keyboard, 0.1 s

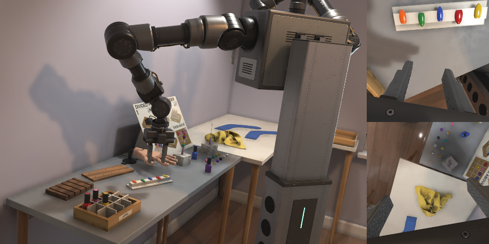R 320 121 1942, 0 100 0, -99 0 -10, 110. L -54 492 1429, 0 100 0, 93 0 36, 44. Base. Camera 628, 2 23 97, 99 -10 0

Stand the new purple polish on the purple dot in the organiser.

L> d15 r1 w19 e3
